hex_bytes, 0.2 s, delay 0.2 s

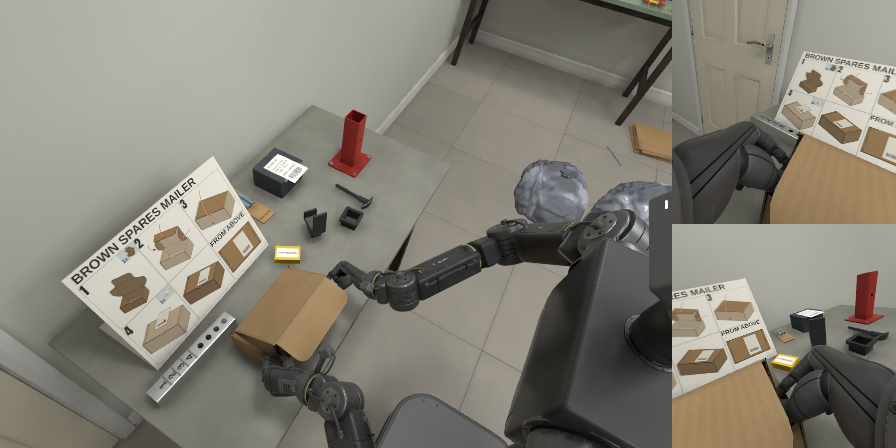R 37 877 495, -77 61 -18, -23 -1 97, 2, tips 11 26 105, 14 43 106, 6 38 53, -9 36 47, -18 35 42. L -68 877 319, -22 61 76, 96 1 26, 0, tips 11 -32 105, 14 -51 107, 6 -38 53, -9 -35 47, -18 -35 43. Base. Camera 975, 6 79 61, 100 -7 0

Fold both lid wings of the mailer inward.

800800800800800800FE780376F8367ED87D846800800800800800800800800800800800800800800800FFF7F18868437E8774847800800800800800800800800800800800800
